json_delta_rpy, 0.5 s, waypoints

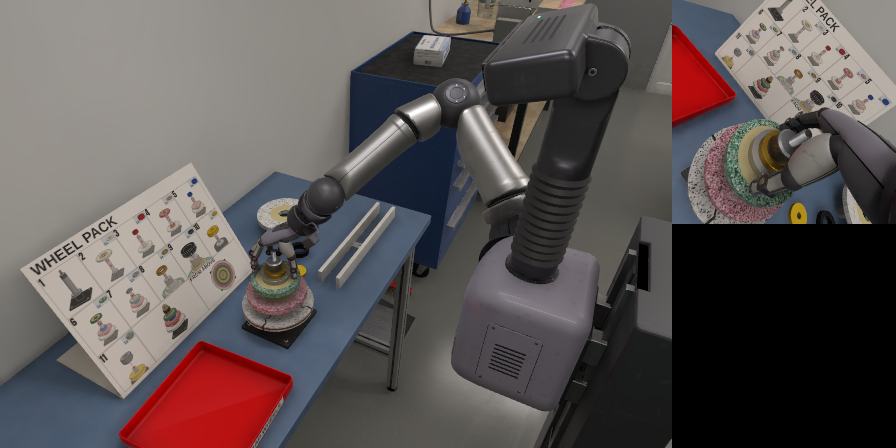R 512 -32 146, -3 17 -99, 97 23 1, 69, tips 13 -1 105, 20 80 106, 6 80 105, -9 34 55. Base. Camera 49 566 806, 38 -71 -59, -88 -47 0

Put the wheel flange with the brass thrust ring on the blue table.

{"arm": {"position": {"x": -1.6, "y": 1.5, "z": 6.0}, "rotation": {"roll": 0.0, "pitch": 0.2, "yaw": 0.1}, "grip": 0.48, "thumb": {"thumb_x": 0.4, "thumb_y": 19.9, "thumb_z": -0.6}, "index": {"index_x": -0.3, "index_y": -13.6, "index_z": 0.0}, "middle": {"middle_x": -0.8, "middle_y": -14.6, "middle_z": -0.9}, "ring": {"ring_x": 0.0, "ring_y": 0.0, "ring_z": -1.5}}, "base": {"forward": 0.3, "left": 0.3, "turn_left": 0.0}}
